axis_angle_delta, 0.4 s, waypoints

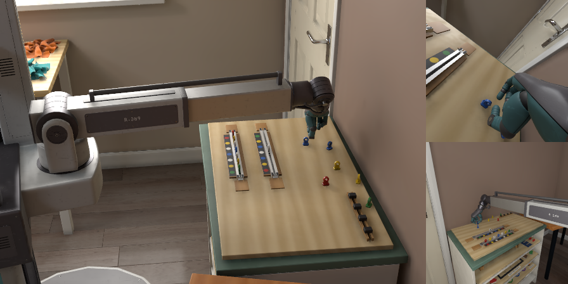R 834 13 830, -2 -7 -100, 36 93 -7, 1, tips 17 34 104, 19 63 105, 6 36 87, -8 31 78, -18 32 70. Base. Camera 71 -1527 1793, 23 84 -50, 96 -29 -3

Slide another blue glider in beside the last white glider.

position: -0.2 0.1 0.2; rotation: 0.11 0.07 -0.99 0.6; gripper: 0.0; thumb: 0.0 0.0 0.0; index: 0.0 0.0 0.0; middle: 0.0 0.0 0.0; ring: 0.0 0.0 -0.1; little: 0.0 0.0 0.0
base: -0.1 0.0 0.0
